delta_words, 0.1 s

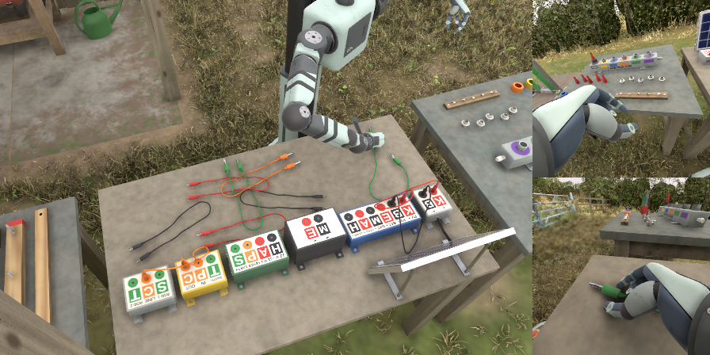R 414 1228 1085, -3 70 71, 100 0 4, 18, tips 14 18 104, 13 61 105, 5 36 62, -8 34 55. L 747 987 1446, -31 84 -44, -82 0 57, 14, tips 13 -20 104, 13 -58 105, 6 -37 62, -9 -34 55. Base. Camera 1238, 0 81 58, 100 0 0

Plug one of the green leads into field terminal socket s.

R down 2 away 1 tipaway 0 close 1t499501500i500499500m500500500r500500500 L right 0 tipaway 0 close 1t500500500i500500500m499500500r500500500 B500500500
